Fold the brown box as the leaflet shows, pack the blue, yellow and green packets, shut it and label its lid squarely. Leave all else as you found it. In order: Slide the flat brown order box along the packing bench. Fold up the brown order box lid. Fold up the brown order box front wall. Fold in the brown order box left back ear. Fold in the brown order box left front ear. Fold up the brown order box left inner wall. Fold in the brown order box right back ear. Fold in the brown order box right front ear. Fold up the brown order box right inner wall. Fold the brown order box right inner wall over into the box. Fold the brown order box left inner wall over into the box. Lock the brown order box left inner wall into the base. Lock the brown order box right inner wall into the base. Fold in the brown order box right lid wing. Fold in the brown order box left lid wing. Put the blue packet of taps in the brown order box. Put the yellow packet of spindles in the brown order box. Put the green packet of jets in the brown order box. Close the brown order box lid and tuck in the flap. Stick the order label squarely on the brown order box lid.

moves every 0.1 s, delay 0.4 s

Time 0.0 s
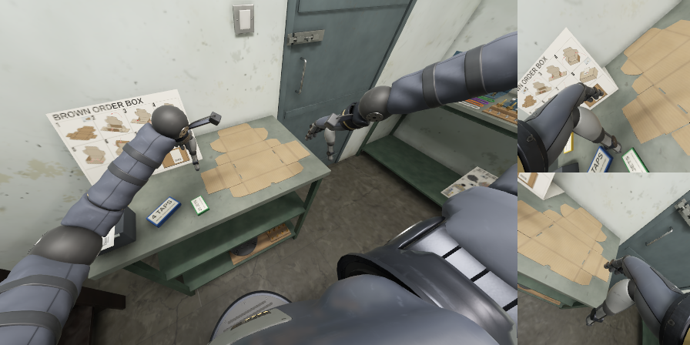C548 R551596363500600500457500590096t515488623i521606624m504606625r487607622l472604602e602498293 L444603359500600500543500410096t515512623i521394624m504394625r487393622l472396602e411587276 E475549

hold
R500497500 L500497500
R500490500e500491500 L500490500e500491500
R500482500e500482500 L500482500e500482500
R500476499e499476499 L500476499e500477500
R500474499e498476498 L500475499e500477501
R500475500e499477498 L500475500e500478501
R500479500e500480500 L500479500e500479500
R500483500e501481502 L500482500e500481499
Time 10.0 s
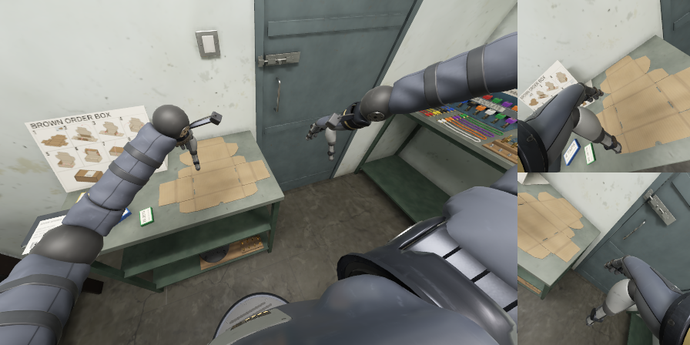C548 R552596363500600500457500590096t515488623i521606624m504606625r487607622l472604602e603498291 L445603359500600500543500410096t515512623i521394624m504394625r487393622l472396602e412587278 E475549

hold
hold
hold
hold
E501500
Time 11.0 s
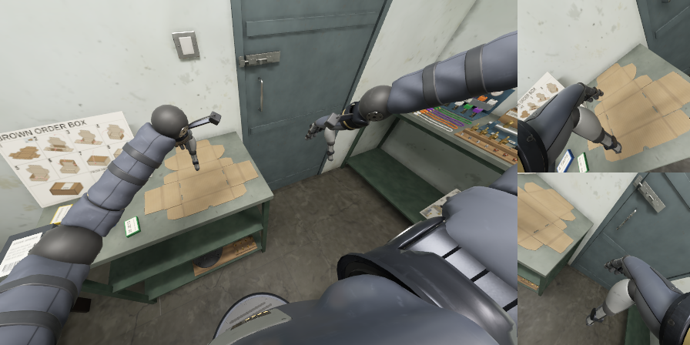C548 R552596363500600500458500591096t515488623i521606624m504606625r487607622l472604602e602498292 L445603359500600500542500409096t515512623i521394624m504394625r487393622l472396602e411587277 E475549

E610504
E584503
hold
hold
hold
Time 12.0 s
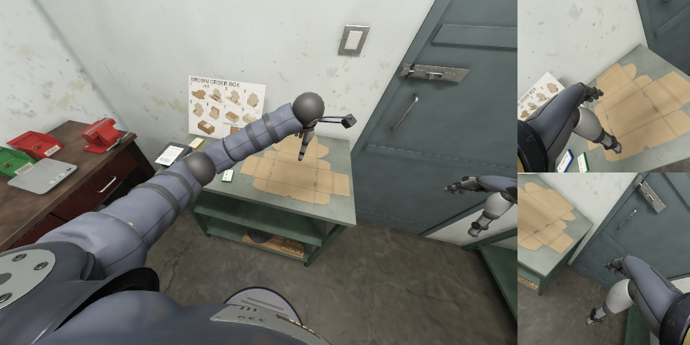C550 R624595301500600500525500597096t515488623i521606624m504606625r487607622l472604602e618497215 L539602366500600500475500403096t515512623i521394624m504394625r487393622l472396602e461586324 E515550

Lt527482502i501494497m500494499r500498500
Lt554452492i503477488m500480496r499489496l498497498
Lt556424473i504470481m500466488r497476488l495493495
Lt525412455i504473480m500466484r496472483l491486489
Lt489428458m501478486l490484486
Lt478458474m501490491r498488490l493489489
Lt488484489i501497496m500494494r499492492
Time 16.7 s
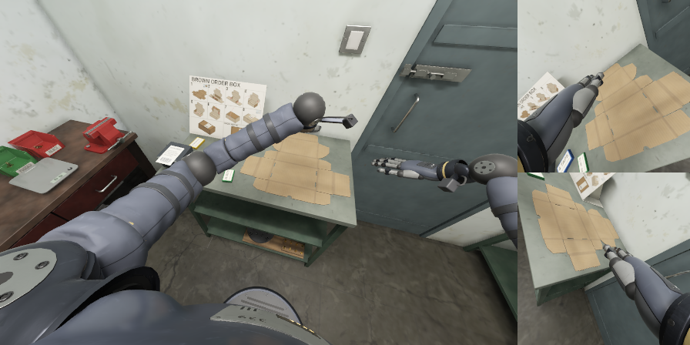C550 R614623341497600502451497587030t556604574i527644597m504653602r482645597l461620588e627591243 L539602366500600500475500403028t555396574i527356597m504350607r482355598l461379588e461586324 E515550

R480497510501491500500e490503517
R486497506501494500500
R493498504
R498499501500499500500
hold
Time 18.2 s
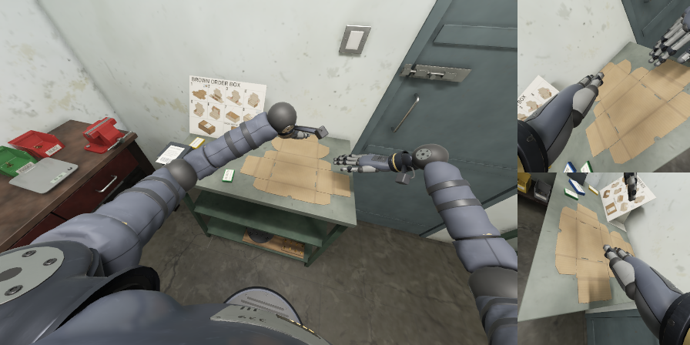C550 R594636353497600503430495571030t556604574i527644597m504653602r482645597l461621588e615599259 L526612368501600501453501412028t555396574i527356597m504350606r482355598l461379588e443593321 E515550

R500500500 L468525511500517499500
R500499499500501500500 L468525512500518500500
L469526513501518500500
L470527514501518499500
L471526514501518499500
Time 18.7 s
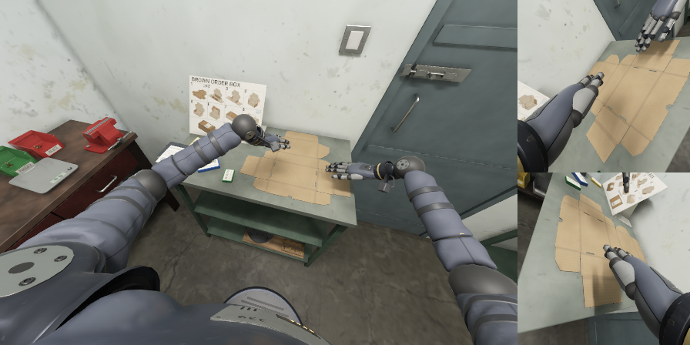C550 R592647355497600504430495571030t556604574i527644597m504653602r482645597l461621588e611602260 L509626373503600501427503432028t555396574i527356597m504350606r482355598l461379588e423596315 E515550

L473524514501517499500l500500499
L474525515501517499500
L476524515501517500500
L485515510501511500500l499497496
L495505503
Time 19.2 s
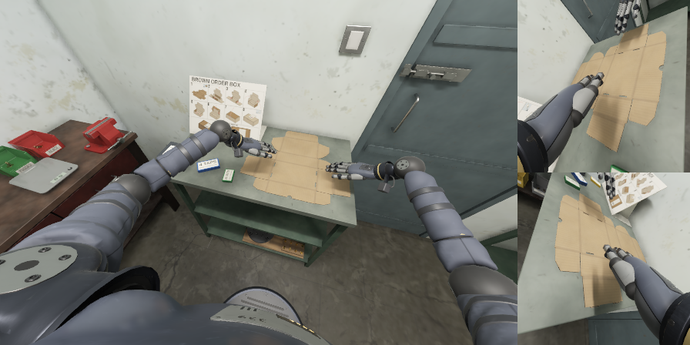C550 R592646355497600504430495572030t556604574i527644597m504653602r482645597l461621588e611602260 L493639380505600501409505459028t555396574i527356597m504350606r482355598l461379588e416596312 E515550

hold
L500499499500500501500
hold
hold
R501519503 L501519502
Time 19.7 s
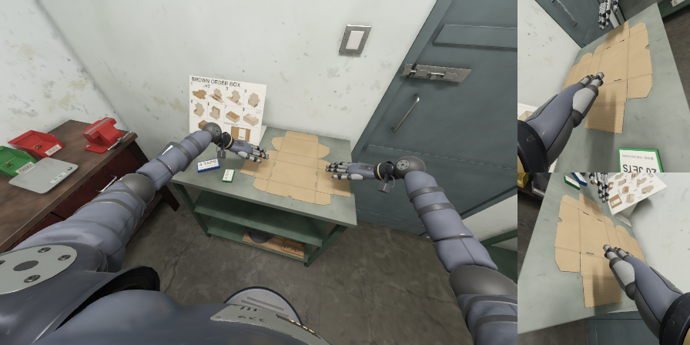C550 R592646355496600503430495572030t556604574i527644597m504653602r482645597l460621588e611602260 L486646385506600501403506474028t555396574i527356597m504350606r482355598l461380588e418596313 E515550

R502536504 L502536504500501500500
R502539503500499501500l500500499 L503539503m500501500
R502530502 L501530502m500497496
R502521498 L498521500m500496495
R502513496l499503496 L496513499
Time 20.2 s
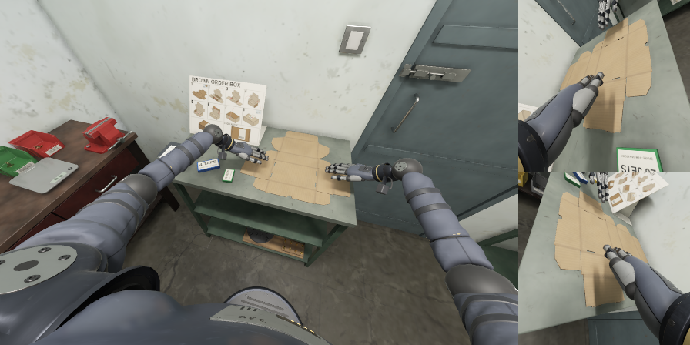C550 R592654356496600503430495571030t556604574i527644597m504653602r482645597l460621587e608604262 L486654386505600501403505475028t555396574i527356597m504350606r482355598l460379588e422599314 E515550

R502506497m500499501 L496509498m500497496
R501504499500500499500m501499502
Rm501499502
R501502500m502498503r500499501 Lm500503503
R500502499m501496505r500500501 L499504498m500501500
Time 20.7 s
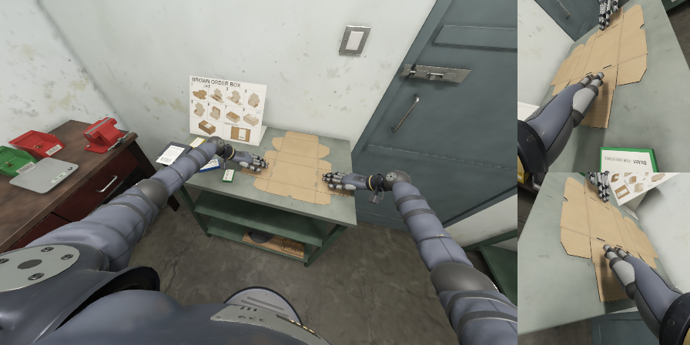C550 R593664356495600504430494571031t556604574i527644597m503656599r482645597l461620589e605607263 L486663386506600502403507475030t555396574i527356597m504346601r482355598l460379588e426602313 E515550

R498503491r500499501 L498505490m500504503
R496504481m502496505r500500501 L495506480m500501499e481503491
R494504472 L493505471m502504502e473502486
R493503465m503495506 L492504465m504503500
R492503462i500499501m503494507r500499500 L491503462m504504502
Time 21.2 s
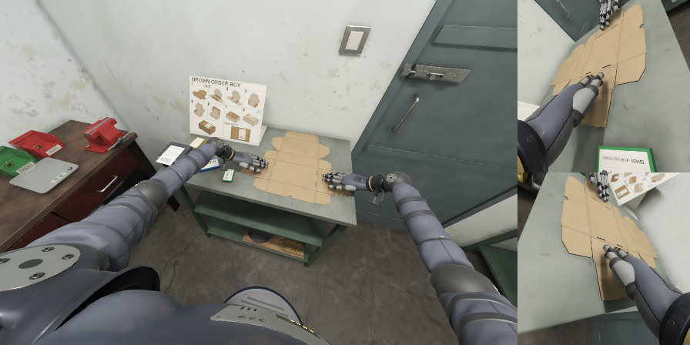C550 R593664355495600505430493571031t556604574i527644596m503656598r482645597l460621588e606607260 L486664385507600502403507475030t555396574i527356597m502345601r482355598l460379588e424602311 E515550

R492503460m502494507 L491503460i500501501m503502502
R492503459m502493508r500499501 L491503459m503502503
R492504459m502493508r500500499 L491503459m502502504
R492504461m502492509 L491503461i500502502m502503505
R493504464r500501498 L492503464m502504505r501502502
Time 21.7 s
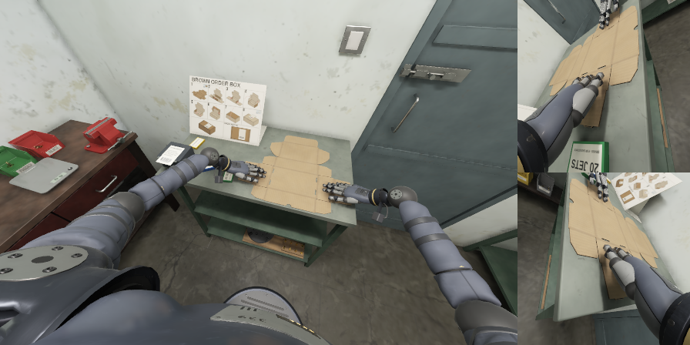C550 R590664338495600506430492571031t556604574i527644597m504656599r482645598l460621588e612611242 L482664368506600503403507475031t555396574i527356596m504345597r482354597l460379588e409604301 E515550

R494504469m502492508 L493503469i500502502m502504506
R495504474m502492508r501501497 L494503475i500502502r501502502
R497504484m502492509r501501496 L496503484i500502502m502505506
Rr500502496 Li500502503m502506507r500502502
Rm503491509r500502495 Li500502503m502506507
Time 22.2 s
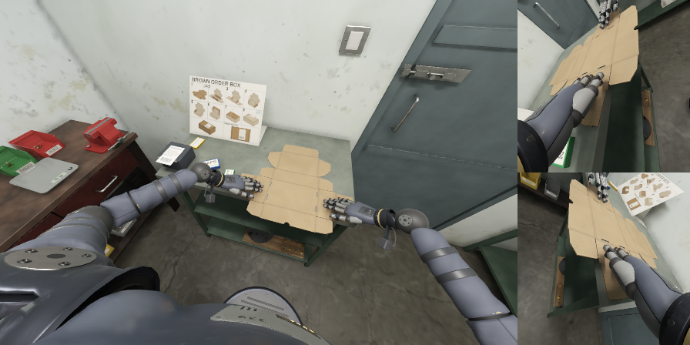C550 R586664320495600507430492571030t556604574i527643597m504655601r482644599l460621588e618609224 L478664349507600503403507475031t555396574i527356596m505344598r482355597l460379588e396602291 E515550

Rm502492508r500501499 Lr500502502
Rm502492508r500499502e504496504 Li500501501m502505506r500502503
Rm502491509r500498504e510489506 Lr500501502
Rr500499502e515482508 Lm501505507l501500500
Re516479509 Lr500501501l500500499
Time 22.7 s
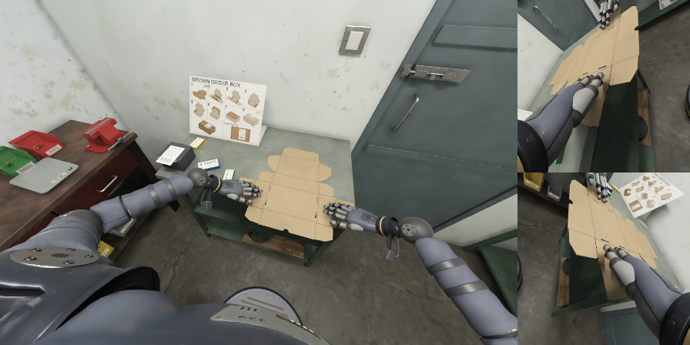C550 R585664316495600506430492571030t556604574i527643597m505654601r483646595l460621588e619608220 L478664346507600502404508475030t555396574i527357598m505345599r483356598l460379587e394601289 E515550

Rm502491510e515479510 Lm501507508l500500499
Re513480511 Ll499500500
Re512481511 Lm501508508l499497496
Rm502490510e511482511 Lr499500500
Rm502491509e509483512
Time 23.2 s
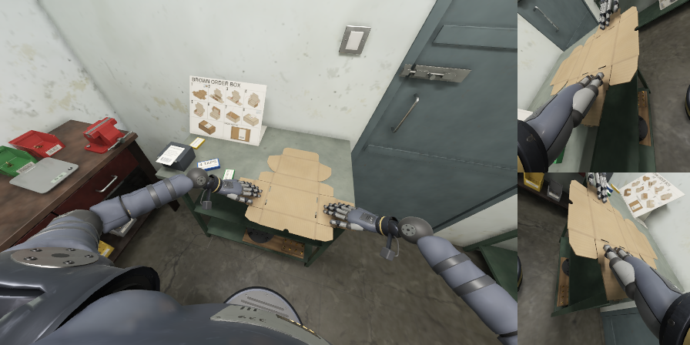C550 R585664316495600506430492571030t556604574i527643597m504654601r483644598l460621588e626599224 L478664346507600503404508475030t555396574i527357597m504345600r483356598l461380589e394601289 E515550

Re508483512 Li499500500
R500502499m502490509e506486511 L500501499m502508509
R498495501e504490507 L503494500
R491488507497500499500m501491509l501500500 L502487508i500500499m502508509
R482483517498502499500l501500500 L497482524i501499499r500499499
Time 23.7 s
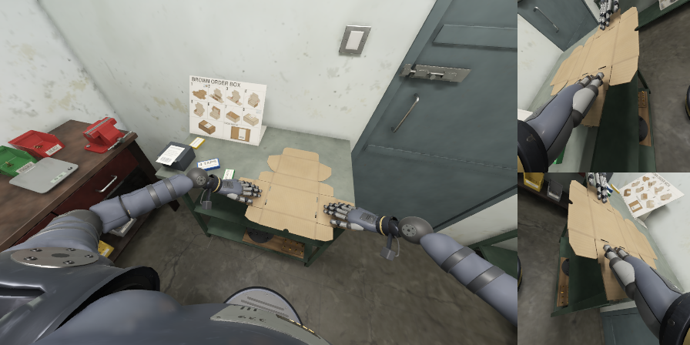C550 R585664316495600507430492571030t556604574i527643597m505654602r483644598l460621587e631589228 L478664346507600503404508475030t555396574i527357598m504345600r482356598l460380589e394601289 E515550

R474485521501505500500m500498502 L493482537i501499499m499501501
R472493515504509501500m499506494l499500500 L494486542500499499500m499495495
R472501507506512502500m499508492 L497494542501498497500m498494493
R472505502507514503500m499507493 L500501541502496495500
R472508501508516503500m499504496l500500499 L503507542502495494500
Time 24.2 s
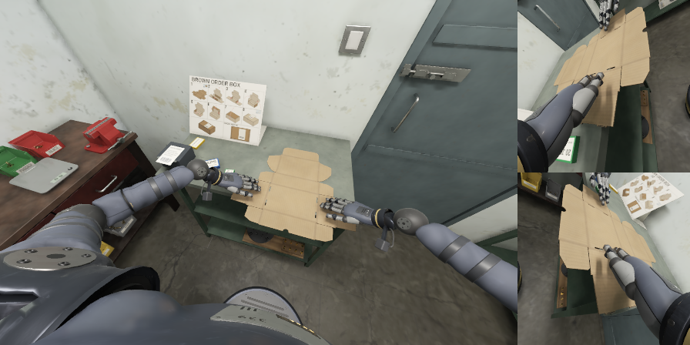C550 R578658322495600506433493574025t556604574i527643597m506644611r483644598l461620589e631588234 L477657355505600501403505475026t555396574i527356596m506353609r482355597l460380589e396599294 E515550

R471509502509516503500 L504510543503495493500m500499499
R472509503508516503500 L505512543503495493500
R474508504508516503500l500503496 L506513543503495494500
R475508505508515502500 L508514541502494495500
R475508505508515502500 L511516537502494496500
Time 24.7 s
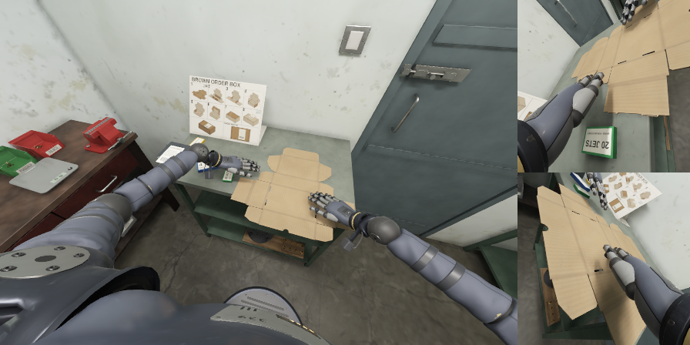C550 R563660324494598520455480587030t556604574i527643597m504653602r483644598l461619590e622603230 L477658378515599505406515469029t555396574i527356596m504347602r482355597l460380589e409603303 E515550

R474508506507515502500 L512516530502495497500
R473508508507516502500l499504495 L508510516
R473508509508516502500 L502503504501499500500
R475510507507514501500e438520488
R478512506506512501500e452512495
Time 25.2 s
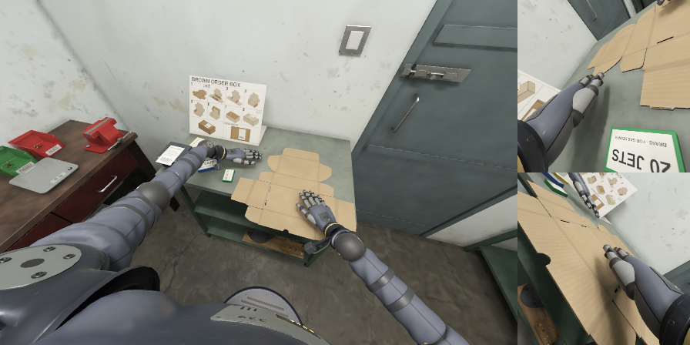C550 R549664327496594534483466592030t556604574i527643597m504654602r483644598l461619590e598624220 L482666398524597509411525461029t555396574i527356596m504347602r482355597l460380588e432602314 E515550

R484515506504509500500e467506500 L500501500
R490516504502507500500e480503503 Ll500498497
R495513502e494501504
R499508501502501499500e502500503
R501507502506500498500t499500500e505500501
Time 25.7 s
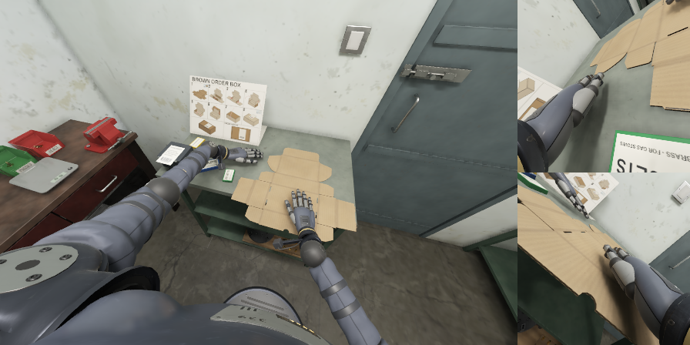C550 R537670332502590544506456589030t556604574i527643597m504654602r483644598l461621588e570634216 L483667399524597510412526461029t555396574i527356596m504347602r482355597l460379588e434602315 E515550

R502506503509500497500l500501498e504500501
R502506504510500496500t501500501l500501498e504500501
R502506504510499496500t502499501l499501497e505499504
R502506504510499496500e507499506
R503506505509500496500t500500501l500501497 L506500499
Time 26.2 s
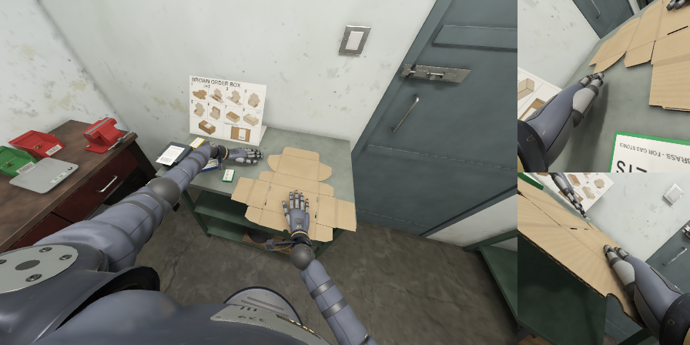C550 R536673334506585553509447584030t554604574i527644597m504654601r483645597l460622586e569634217 L483666399524597510412526461029t555396574i527356596m504347602r482355597l461380588e434602315 E515550

R502505503505500498500l500501496 L525500494
L541501490e506507496
Rr500499501l500501497 L547501489e509506497
Rl500500501 L540500490e510504498
Rm501499501 L523500494
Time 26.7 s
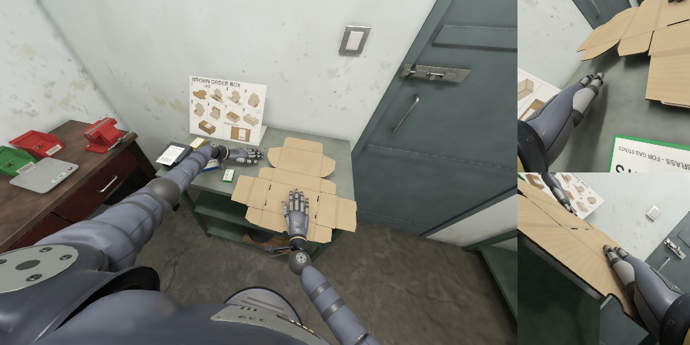C550 R536673336510574566506433574030t556604574i527644597m504654601r482645597l460623585e571634219 L487666398524597510412526461029t555396574i527356596m504347602r482355597l461380588e435603314 E515550

hold
hold
Rm501499502
Ri500499501
Rt499500501m500498502 L501501501
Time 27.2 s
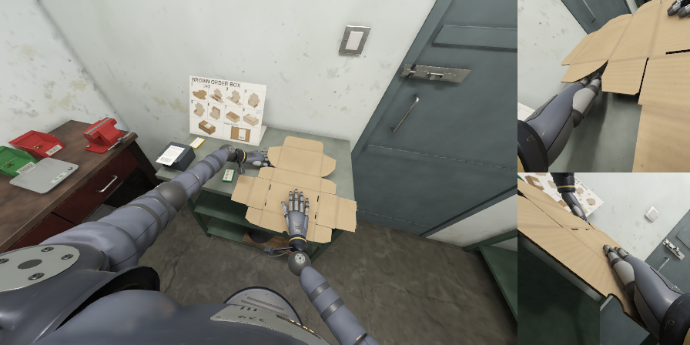C550 R536673336509574566506433574030t556604574i527644596m504654601r482645597l460623585e570634219 L503667394523597510412526461029t555396574i527356597m504347602r482355597l461379588e438605314 E515550

Rm500497503 L501501502
Rt500500501i501499501
Rt501499500m500499501
Ri501499501r500499502
Rt499500501
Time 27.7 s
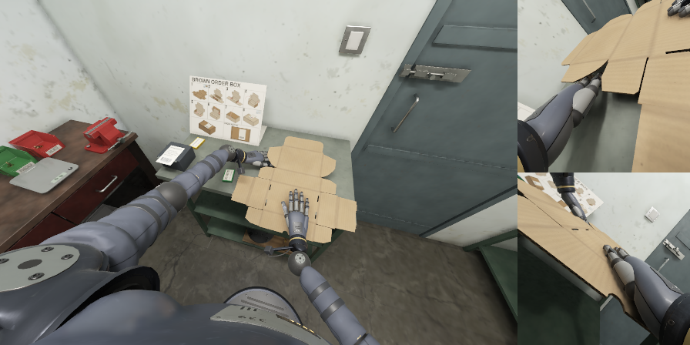C550 R536673336509574566506433574030t556604575i526643597m505653602r482645597l460623585e571634219 L503667394524597510412526461029t555396574i527356597m504347602r482355597l461379588e439605314 E515550

R503504499494500501500t497501501
R502504496487500503500t498500501i500499502r501496504
R502503494483500504500r501495505
R501503494482500504500t499500500m499498502r500496503
R500505494483500503500t499500500i499500500r499499500 L501494498500503500500
R500508493485500502500t498501500r499499501 L501485495500507501500
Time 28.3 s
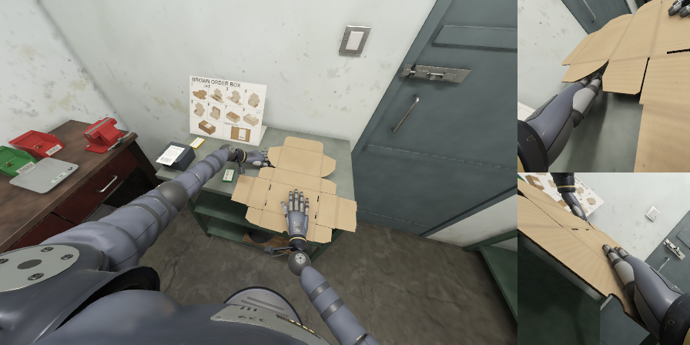C550 R536673335508577563507437577030t556604574i527643596m505654601r482645597l460623585e570634218 L503667394524597510412526461029t555396574i527356597m504347602r482355597l461379588e439605314 E515550

R500509494488499501500r499498502 L500479493499509502500t503500500
Rt498500501r499498503 L500478493499510502500t503500499
Rt501499501 L499474494499512502500
Rl501499502 L497470496499513503500t501499498
Rt501499501i501497504m500495506r501495506 L494464496499514505500t502499497
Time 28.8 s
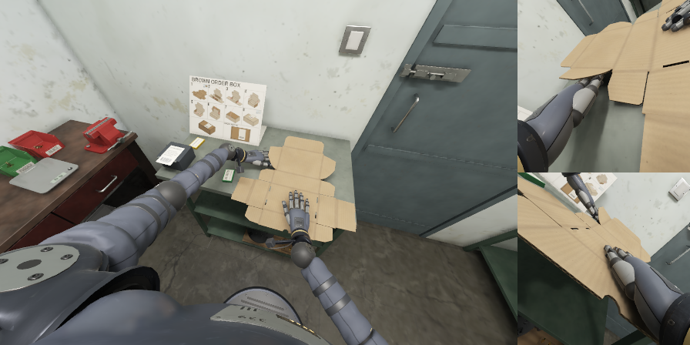C550 R535673332504591542510458590031t554605574i527646594m504656599r482647595l460624584e574634221 L503663393523597509409524466030t553396576i527356597m504347602r482355597l461379588e437603314 E515550

Rl502498502 L491462494498516507500t503499497
R501510498i501496504m501494507r501494506l502497503 L489463491499517507500t504500497
Rt501499502i501496504r501494507 L489466488499517507500
Ri501496504m501493508l501498502 L490470485500517507500
Rt502498502i501494506 L490473484500517507500t504501499
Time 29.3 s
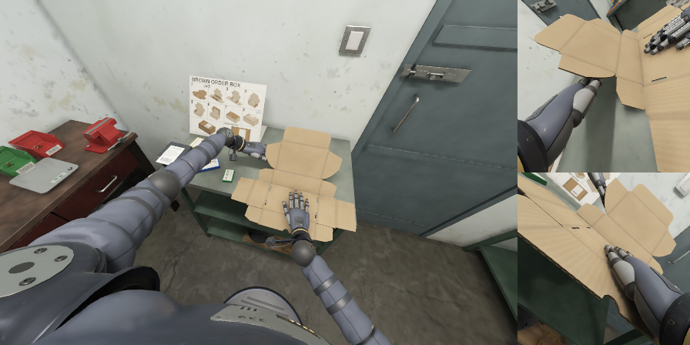C550 R535673332504591541509459591031t553605574i526646594m504656598r482647595l459624584e574634221 L501647390517599503402517488029t553395575i527356597m504347602r482355597l461379588e434595320 E515550

Rt503498501m500492509r500493507l501498502 L490480480500515506500t504501500e487488503
Rr500493507l501498503 L490485475500511505500t505502500l500501500
R501511497i500494506m500492509r500493507l501498503 L489492469500507503500t503502500
Ri500496505m500492509r500493507 L489497465t504502500
Rr500493508l501499502 L489502464t502501501l499496495
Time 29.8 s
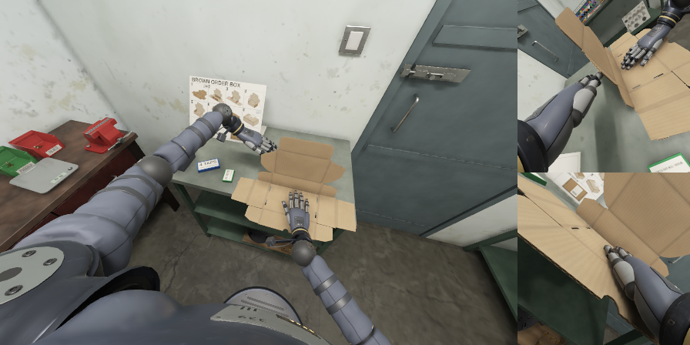C550 R536673332504591542509458590031t554604575i527645595m504655600r482646596l460623585e574634221 L495630382504600500402504519028t555395573i527356597m504347602r482355597l461379587e429587323 E515550

Rm500491509 L490506466
R501511497494500501500i500494507r500493508l500499501 L491511467t497499501l499496495
Rt501500500 L491516467
Rm500491509 L491520467t497499500i502500500
L491523469t500501500
